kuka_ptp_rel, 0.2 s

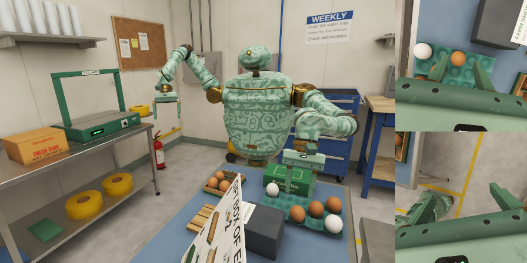R joints 10 146 -10 119 162 -50 172, 436 -364 247, 30 15 -94, 43 -90 0, 110. L joints 82 35 -57 74 94 -107 -118, 668 272 113, 35 -3 -94, -5 -100 1, 50. Torso joints 278. Base. Camera 1289 284 501, -83 -46 -31, -47 88 -6

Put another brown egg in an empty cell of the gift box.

L: PTP_REL {A1 -0.75, A2 0.16, A3 -0.12, A4 0.23, A5 -1.16, A6 0.92, A7 -0.40}
